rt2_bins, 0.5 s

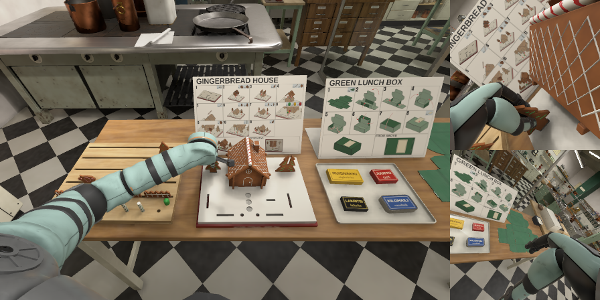R 395 -385 1277, -1 0 -100, 91 -42 -1, 81, tips 13 -10 103, 18 89 104, 3 90 105. L 526 258 921, 3 2 -100, -95 -32 -3, 1, tips 12 -31 104, 18 -45 105, 3 -45 106. Base. Camera 85 30 1487, 65 27 -71, 37 -93 -1

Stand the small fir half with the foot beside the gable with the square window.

0 128 128 128 128 128 128 0 128 128 128 128 128 128 128 128 128 128 127 118 128 128 128 255 128 128 128 128 128 128 128 128 128 128 128 128
